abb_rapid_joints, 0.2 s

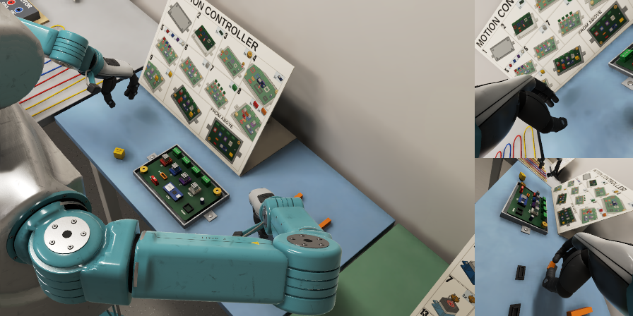R joints 91 45 -128 98 83 -12 -6, 458 -177 835, 1 1 -100, 50 86 1, 7, tips 18 31 107, 18 61 109, 6 45 63. L joints 47 68 -70 122 30 -63 66, 423 297 880, -6 2 -100, -100 -3 6, 36, tips 15 -21 124, 21 -72 125, 5 -72 125. Torso joints 351. Base. Camera -35 -654 1917, 42 47 -78, 76 -65 1
T_ROB_R: MoveAbsJ [90.6,45.0,-128.3,97.6,83.1,-11.7,-5.9], vmax, fine, tool0;
T_ROB_R: g_MoveTo 6.5;
T_ROB_R: Set_thumb [17.8,31.2,106.9];
T_ROB_R: Set_index [17.9,60.7,108.6];
T_ROB_R: Set_middle [6.3,44.8,63.3];
T_ROB_L: MoveAbsJ [46.6,67.7,-69.7,122.2,29.7,-62.7,66.3], vmax, fine, tool0;
T_ROB_L: g_MoveTo 36.0;
T_ROB_L: Set_thumb [15.1,-21.2,124.3];
T_ROB_L: Set_index [20.8,-72.5,125.3];
T_ROB_L: Set_middle [4.5,-71.9,125.1];
Set_torso [351.1];
Set_base [0.0,0.0,0.0];

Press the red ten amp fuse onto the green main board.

T_ROB_R: MoveAbsJ [85.5,44.4,-119.3,90.3,108.3,-19.1,-38.6], vmax, fine, tool0;
T_ROB_R: g_MoveTo 0.0;
T_ROB_R: Set_thumb [17.7,34.1,105.0];
T_ROB_R: Set_index [18.9,55.1,106.2];
T_ROB_R: Set_middle [6.3,44.8,63.2];
T_ROB_L: g_MoveTo 36.3;
T_ROB_L: Set_thumb [15.1,-21.0,124.6];
T_ROB_L: Set_index [20.8,-72.7,125.3];
T_ROB_L: Set_middle [4.5,-72.2,125.4];
Set_base [-0.1,0.0,0.0];
